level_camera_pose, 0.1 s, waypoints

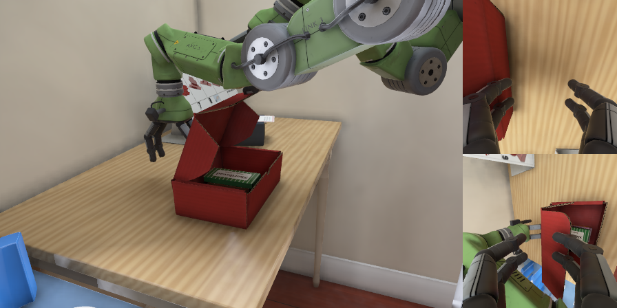R 17 99 720, -57 79 24, 73 61 -31, 41, tips 18 -29 146, 18 29 146, -18 29 147, -18 -30 146. L -141 285 756, 0 100 0, -92 0 38, 90, tips 19 53 146, 18 -53 146, -18 -52 147, -18 53 147. Base. Camera 357, -1 35 94, 100 3 0
R504525430443579524573561469041t500500500i500500500m500500500r500500500 L465571439500600500408500538090t500500500i500500500m500500500r500500500 B500500500

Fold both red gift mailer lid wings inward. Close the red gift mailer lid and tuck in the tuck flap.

R508543428452586520579552467041i500501500 L465571439500600500408500538091i500499501 B501500500
